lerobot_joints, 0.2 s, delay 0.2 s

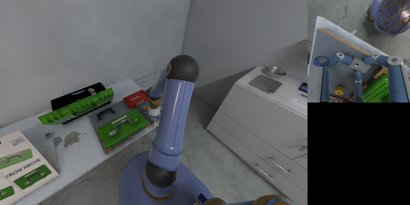R joints 66 31 29 124 -29 29 -98, 353 -245 22, 4 -1 -100, 13 99 0, 31, tips 0 -24 132, 19 11 132, -21 11 132. Torso joints 450. Base. Camera -2 96 724, 49 -47 -73, -69 -72 0
{"j1.pos": 65.7, "j2.pos": 31.0, "j3.pos": 29.2, "j4.pos": 124.2, "j5.pos": -28.7, "j6.pos": 29.2, "j7.pos": -97.7, "grip.pos": 22, "thumb_x.pos": 0.0, "thumb_y.pos": -24.2, "thumb_z.pos": 132.0, "index_x.pos": 19.5, "index_y.pos": 10.6, "index_z.pos": 132.0, "middle_x.pos": -20.8, "middle_y.pos": 10.8, "middle_z.pos": 132.3, "t1.pos": 450.1, "forward.pos": 0.0, "left.pos": 0.0, "turn_left.pos": 0.0}

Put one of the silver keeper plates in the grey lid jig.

{"j1.pos": 66.1, "j2.pos": 31.0, "j3.pos": 29.6, "j4.pos": 124.2, "j5.pos": -28.8, "j6.pos": 29.4, "j7.pos": -98.6, "grip.pos": 25, "thumb_x.pos": 0.0, "thumb_y.pos": -27.2, "thumb_z.pos": 131.4, "index_x.pos": 22.5, "index_y.pos": 12.4, "index_z.pos": 131.9, "middle_x.pos": -23.4, "middle_y.pos": 12.3, "middle_z.pos": 132.5, "t1.pos": 450.1, "forward.pos": 0.0, "left.pos": 0.0, "turn_left.pos": 0.0}
